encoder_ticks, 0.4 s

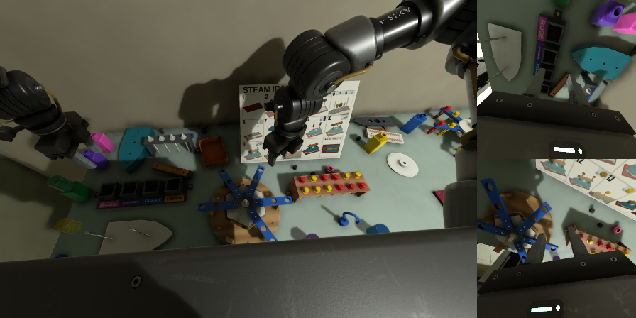R joints 111 20 -111 130 -67 7 -18, 400 -142 1004, 1 -1 -100, 59 -81 1, 44. L joints 124 58 -124 124 -76 12 64, 420 394 1030, 0 -1 -100, 100 3 0, 44. Torso joints 765. Base. Camera 119 -3 1447, 54 -4 -84, -7 -100 0
3316,2275,787,3526,1280,2128,1839,44,3459,2706,635,3460,1180,2184,2779,44,765,0,0,2048

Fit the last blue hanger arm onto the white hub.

3355,2463,747,3570,1249,2139,1689,44,3362,2547,656,3284,1244,2195,2778,44,765,0,0,2048
